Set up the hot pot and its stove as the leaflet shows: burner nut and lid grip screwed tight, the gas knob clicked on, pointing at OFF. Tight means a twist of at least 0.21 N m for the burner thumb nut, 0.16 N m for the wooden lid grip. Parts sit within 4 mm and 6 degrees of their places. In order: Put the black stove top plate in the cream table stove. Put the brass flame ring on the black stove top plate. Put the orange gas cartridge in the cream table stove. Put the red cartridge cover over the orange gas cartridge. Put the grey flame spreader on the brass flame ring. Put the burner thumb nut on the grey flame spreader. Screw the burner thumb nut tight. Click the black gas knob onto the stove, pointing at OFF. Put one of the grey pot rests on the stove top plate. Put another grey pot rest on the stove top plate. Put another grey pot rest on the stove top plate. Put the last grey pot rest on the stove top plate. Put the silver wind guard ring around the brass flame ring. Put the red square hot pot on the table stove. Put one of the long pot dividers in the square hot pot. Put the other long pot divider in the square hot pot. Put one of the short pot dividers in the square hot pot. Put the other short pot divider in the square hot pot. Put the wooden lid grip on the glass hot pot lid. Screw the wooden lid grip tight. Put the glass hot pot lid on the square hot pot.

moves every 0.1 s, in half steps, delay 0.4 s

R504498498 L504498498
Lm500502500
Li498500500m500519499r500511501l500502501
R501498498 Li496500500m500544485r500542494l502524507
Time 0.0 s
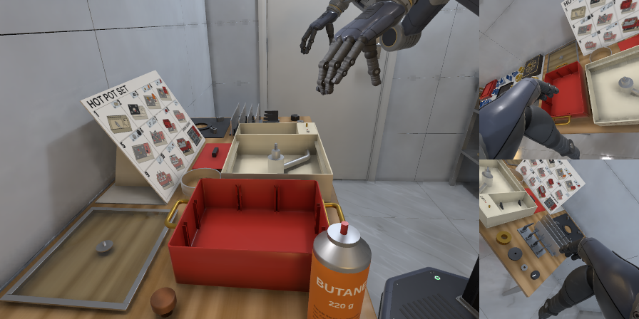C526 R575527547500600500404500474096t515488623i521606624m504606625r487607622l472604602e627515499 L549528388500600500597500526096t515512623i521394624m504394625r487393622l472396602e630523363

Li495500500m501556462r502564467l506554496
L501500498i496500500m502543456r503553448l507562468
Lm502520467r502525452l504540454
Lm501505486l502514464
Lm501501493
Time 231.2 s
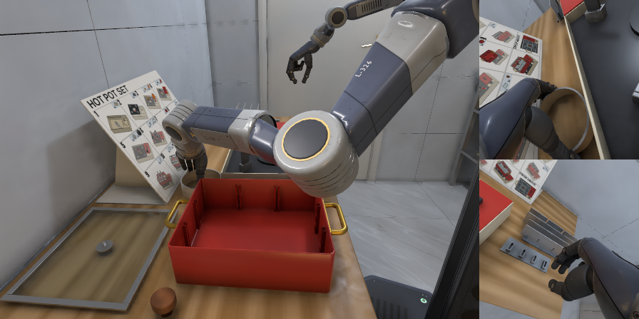C526 R552551524500600500402500521017t515531625i524563626m506563625r490541566l478539560e653478517 L467595416500600501514501401096t515522617i521391623m504397625r488396621l472397603e522540334

Lt500494502i500506502m500501500r500502500l500503502
L501500498t500488504i500510503m500503500
Lt500484506i500512504m500505501r500499500
hold
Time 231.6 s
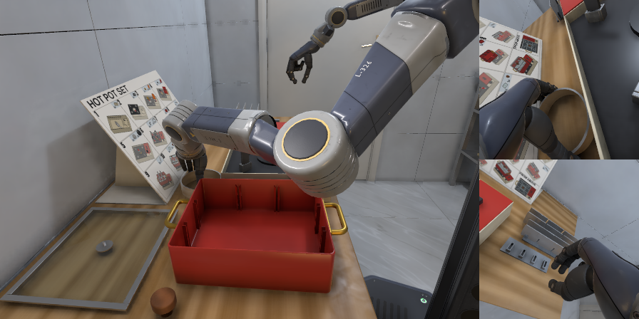C526 R552551524500600500402500521017t515531625i524563626m506563625r490541566l478539560e653478517 L467595416500600500514501401096t515523617i521391623m504401625r488403621l472400605e522540334

Lm500505500
Lm500506500
Lt500488503i499511503
L502500501
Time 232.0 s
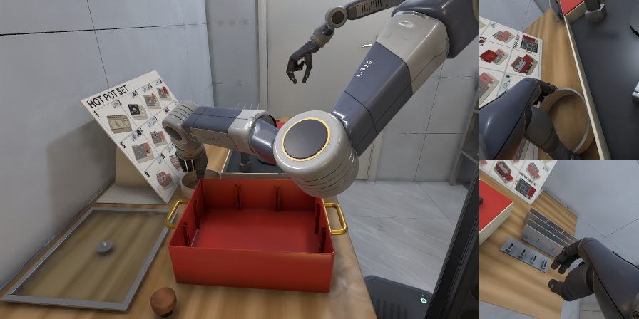C526 R552551524500600500402500521017t515531625i524563626m506563625r490541566l478539560e653478517 L467594416500600500514500401096t515519619i522393624m504401626r488403621l472402606e521540334

L502486501e495490496
L503466500
L501438498
L501418498t498490502
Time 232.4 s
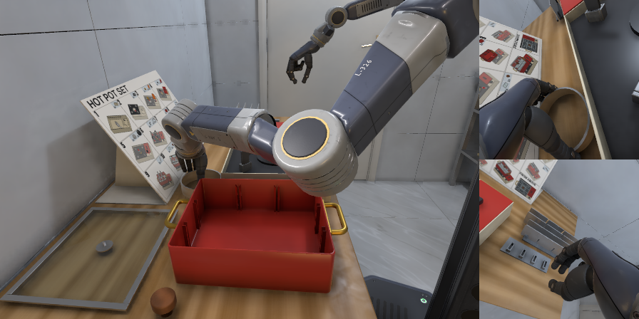C526 R552551524500600500402500521017t515531625i524563626m506563625r490541566l478539560e653478517 L467594416500600499514499401096t515518620i522391623m504400625r488403621l472402606e521540334

L501406498
L506402499500502500500e474458488
L517404500500506500500e476456489
L535410504501510498500e482464491
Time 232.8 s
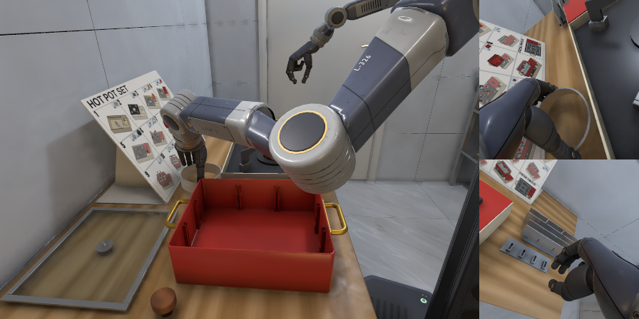C526 R552551524500600500402500521017t515531625i524563626m506563625r490541566l478539560e653478517 L467582416500600500514500401096t516518620i521391623m504400625r488403621l472402606e519535331

L557426508501516498500
L576444509500522500500t497491502i499514504m501507500
L589466512500526500500
L595484514498528499500e502502497
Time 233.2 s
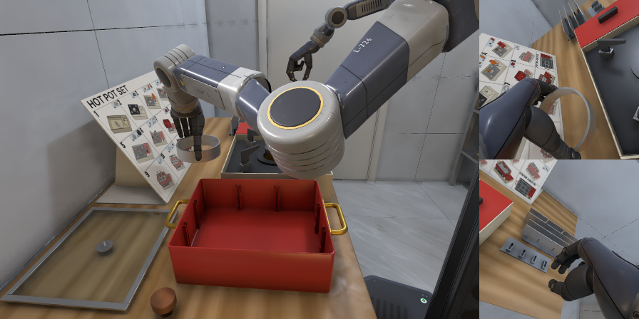C526 R552551524500600500402500521017t515531625i524563626m506563625r490541566l478539560e653478517 L471561417500600501510501400096t516518620i521391623m504400625r488402621l472402606e514527328

L598494513498528499500e503504500
L598498513500528500500e505510504
R501500498 L599500512501530498500e504512508
L596502512501528498500e502512511
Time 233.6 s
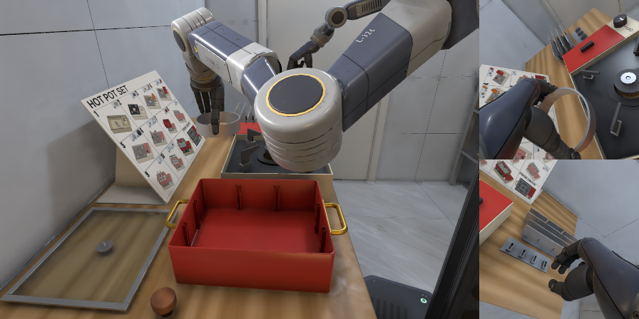C526 R552551524500600500402500521017t515531625i524563626m506563625r490541566l478539560e653478517 L487553419499600500493500400096t515518620i521391623m504400625r488402621l472402606e515526327

L577518511500522500500e506516509
L552534507500516500500t498492502i499514504m501507501e511520506
L528536503
L508530499
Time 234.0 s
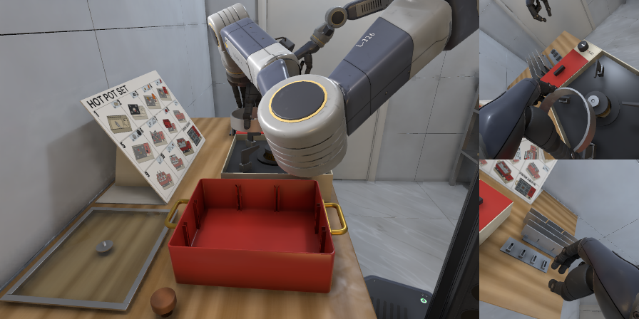C526 R552551524500600500402500521017t515531625i524563626m506563625r490541566l478539560e653478517 L511553422499600500469500405096t515518620i521392623m504400625r488402621l472402606e516529328

L501516496
hold
hold
hold
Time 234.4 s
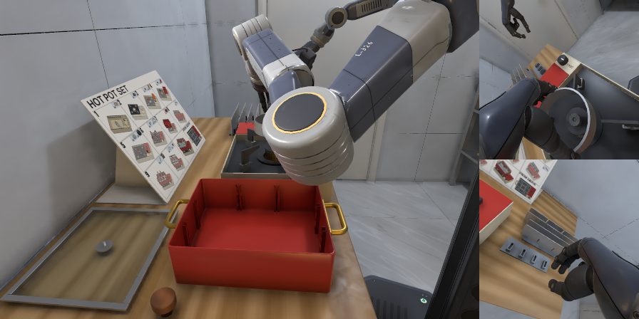C526 R552551525500600500402500521017t515531625i524563626m506563625r490541566l478539560e653478517 L519560424499600500462500407096t515519619i522392623m504401626r488402621l472402606e518533328

L502510507
L502526514502502501500t499491502m500505500
L502542511499502502500
L504552505495500504500
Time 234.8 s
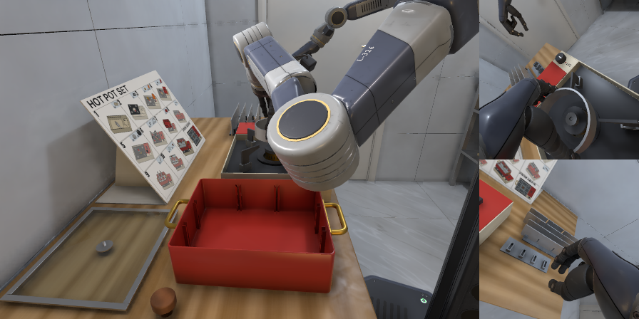C526 R552551525500600500402500521017t515531625i524563626m506563625r490541566l478539560e653478517 L518562424499600500463500407096t515520619i522393624m504401626r488402621l472402606e519533328

L505546504494500505500
L505536504492500504500
L502526501493500502500e494498508
L501516498e497498500
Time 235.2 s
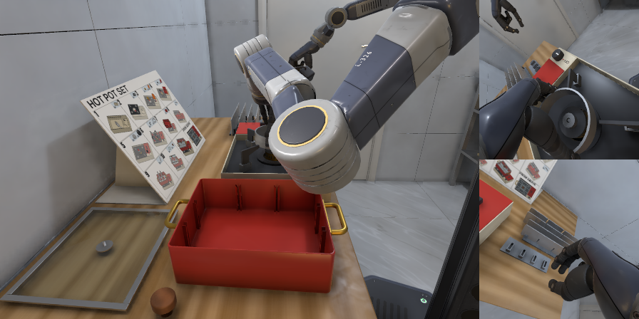C526 R552551525500600500402500521017t515531625i524563626m506563625r490541566l478539560e653478517 L519570426498600499462498408096t515519619i521393624m504401626r488402621l472402606e520536330

L498508493
L498502489
L497500490506500499500t500491503i498513504
L499504494510500497500
